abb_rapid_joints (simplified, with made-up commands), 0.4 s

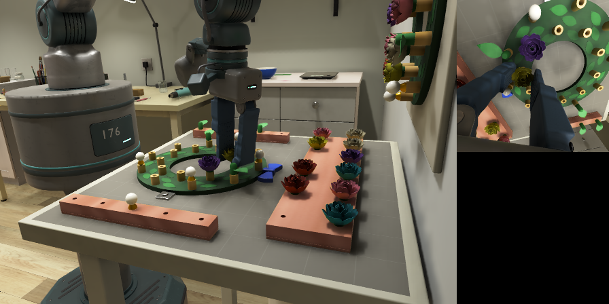R joints 14 51 83 1 51 -84, 631 -146 838, -8 3 -100, -93 35 8, 32. Torso joints 165. Camera 942 -617 1024, -52 80 -31, 84 53 -5
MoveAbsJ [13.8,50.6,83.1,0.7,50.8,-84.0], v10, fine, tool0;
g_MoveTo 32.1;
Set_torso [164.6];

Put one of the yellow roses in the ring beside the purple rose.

MoveAbsJ [13.8,51.3,82.8,0.6,50.6,-84.4], v10, fine, tool0;
g_MoveTo 27.8;
